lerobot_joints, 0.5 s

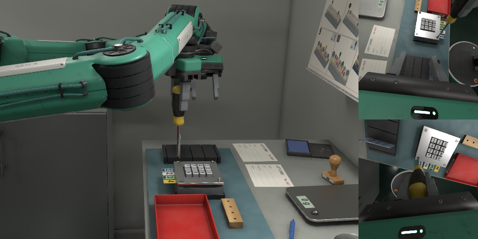R joints 99 5 -83 75 97 -100 45, 603 76 213, -2 -2 -100, 44 -90 0, 29. L joints 78 45 -62 77 115 -84 -59, 689 224 197, -1 -70 -72, -100 1 0, 52. Torso joints 490. Base. Camera 485 -1105 559, 10 95 -31, 100 -9 3
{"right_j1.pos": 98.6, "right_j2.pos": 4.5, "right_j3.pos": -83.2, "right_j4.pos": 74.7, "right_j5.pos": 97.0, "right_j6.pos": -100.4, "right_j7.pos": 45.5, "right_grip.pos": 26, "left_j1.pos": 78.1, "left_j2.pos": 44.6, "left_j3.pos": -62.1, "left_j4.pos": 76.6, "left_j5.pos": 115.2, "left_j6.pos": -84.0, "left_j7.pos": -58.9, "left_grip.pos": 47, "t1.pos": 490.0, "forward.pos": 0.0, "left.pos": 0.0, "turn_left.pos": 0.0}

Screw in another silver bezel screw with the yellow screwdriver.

{"right_j1.pos": 100.5, "right_j2.pos": 5.3, "right_j3.pos": -86.2, "right_j4.pos": 75.1, "right_j5.pos": 100.1, "right_j6.pos": -97.0, "right_j7.pos": 111.4, "right_grip.pos": 17, "left_j1.pos": 78.2, "left_j2.pos": 44.5, "left_j3.pos": -62.1, "left_j4.pos": 76.5, "left_j5.pos": 115.2, "left_j6.pos": -84.1, "left_j7.pos": -58.9, "left_grip.pos": 47, "t1.pos": 489.1, "forward.pos": 0.0, "left.pos": 0.0, "turn_left.pos": 0.0}
